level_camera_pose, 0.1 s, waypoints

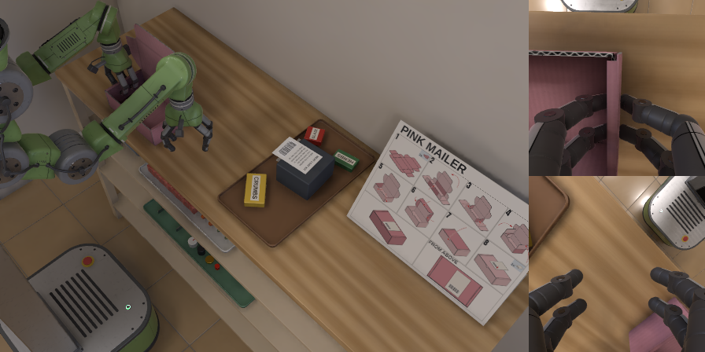R -204 1140 976, 1 100 0, -100 1 1, 71, tips 18 -43 146, 18 44 147, -18 44 147, -18 -43 147. L -433 1213 1261, 5 100 -4, -70 6 71, 3, tips 18 8 142, 18 -11 143, -18 -11 143, -18 8 142. Base. Camera 2110, 0 80 60, 100 0 0
R449785494501600500400501501071t500500500i500500500m500500500r500500500 L392803565505600496430506571003t500500500i500500500m500500500r500500500 B500500500

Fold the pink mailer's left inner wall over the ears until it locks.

R451786493500600500400500501071 L394804564504600496430505572001t500486492i500524487m500525486r500478487 B534405496
